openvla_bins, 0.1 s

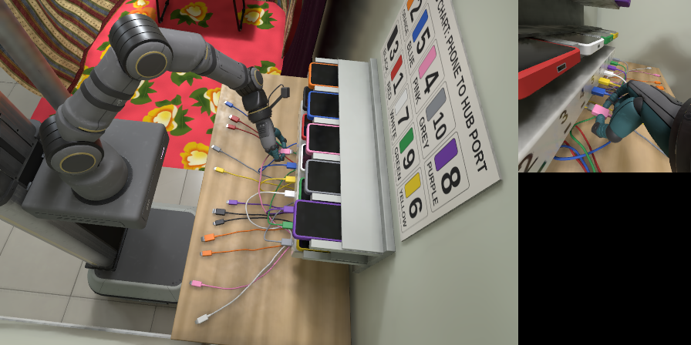R 71 -53 893, 57 47 67, -17 87 -47, 6, tips 15 25 90, 15 51 92, 5 37 53. Base. Camera 832, 4 -46 -89

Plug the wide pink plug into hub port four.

129 128 128 128 128 128 0 128 128 128 128 128 128 128 128 128 128 128 128
